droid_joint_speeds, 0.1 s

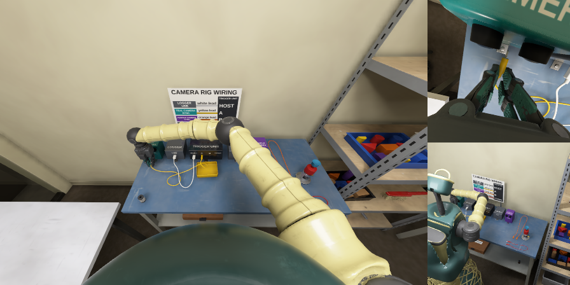R joints 82 -14 76 68 -94 -76 83, 664 391 57, 2 -1 -100, 0 -100 0, 11. Torso joints 732. Base. Camera 131 0 781, 70 0 -72, 0 -100 0

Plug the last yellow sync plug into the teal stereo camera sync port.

[-0.02, -0.06, 0.04, -0.16, 0.11, -0.06, -0.13, 1.00, 0.000, 0.000, 0.000, 0.00]
